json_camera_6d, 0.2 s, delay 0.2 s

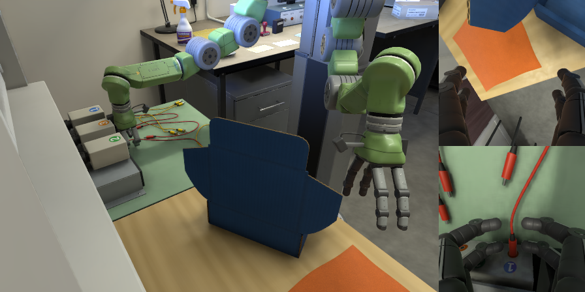R -327 -13 1122, -6 74 67, 54 59 -60, 24, tips 18 -20 130, 18 20 130, -18 20 130, -18 -20 130. L 301 116 620, -2 97 24, -2 -24 97, 126, tips 18 74 147, 18 -74 147, -18 -74 147, -18 74 147. Base. Camera 619, -2 -83 -55
{"right": {"position": [-0.327, -0.013, 1.122], "rotation": [0.841, -0.324, 0.434, 0.538, 0.591, -0.601], "gripper": 0.024, "thumb": [0.018, -0.020, 0.130], "index": [0.018, 0.020, 0.130], "middle": [-0.018, 0.020, 0.130], "ring": [-0.018, -0.020, 0.130]}, "left": {"position": [0.301, 0.116, 0.620], "rotation": [-1.000, -0.015, -0.026, -0.022, -0.241, 0.970], "gripper": 0.126, "thumb": [0.018, 0.074, 0.147], "index": [0.018, -0.074, 0.147], "middle": [-0.018, -0.074, 0.147], "ring": [-0.018, 0.074, 0.147]}, "base": [0.000, 0.000, 0.000]}

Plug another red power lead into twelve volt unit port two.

{"right": {"position": [-0.322, -0.024, 1.117], "rotation": [0.841, -0.324, 0.433, 0.538, 0.588, -0.604], "gripper": 0.023, "thumb": [0.018, -0.019, 0.130], "index": [0.018, 0.020, 0.131], "middle": [-0.018, 0.020, 0.131], "ring": [-0.018, -0.020, 0.131]}, "left": {"position": [0.301, 0.116, 0.620], "rotation": [-1.000, -0.016, -0.026, -0.022, -0.240, 0.970], "gripper": 0.126, "thumb": [0.018, 0.074, 0.147], "index": [0.018, -0.074, 0.147], "middle": [-0.018, -0.074, 0.147], "ring": [-0.018, 0.074, 0.147]}, "base": [0.000, 0.000, 0.000]}
